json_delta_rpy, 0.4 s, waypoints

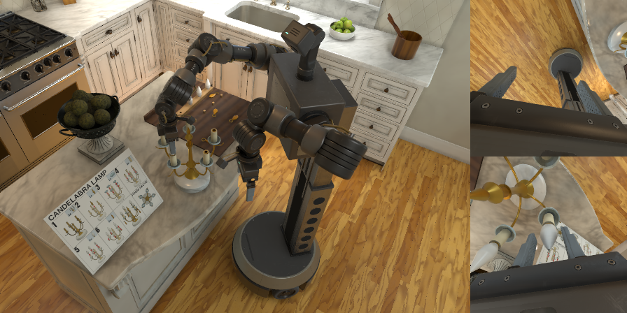R 575 32 325, 0 0 -100, -9 100 0, 46. L 360 361 441, 0 0 -100, 0 -100 0, 110. Base. Camera 582 1066 1341, -17 -67 -73, -98 21 4

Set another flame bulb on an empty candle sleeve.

{"right": {"position": {"x": -4.3, "y": -19.5, "z": 70.0}, "rotation": {"roll": 0.0, "pitch": 0.0, "yaw": 7.3}}, "left": {"position": {"x": -1.1, "y": 0.4, "z": 0.3}}}
